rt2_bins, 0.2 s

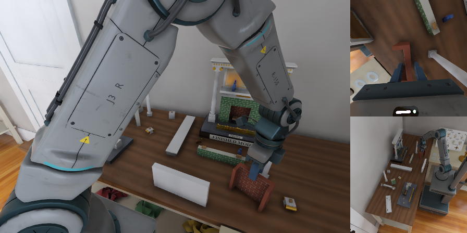R 400 -353 106, 0 0 -100, 89 -46 0, 32. Base. Camera -16 -258 525, 79 33 -52, 37 -93 -2

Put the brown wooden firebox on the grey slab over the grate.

0 128 128 112 128 127 128 182 128 128 128
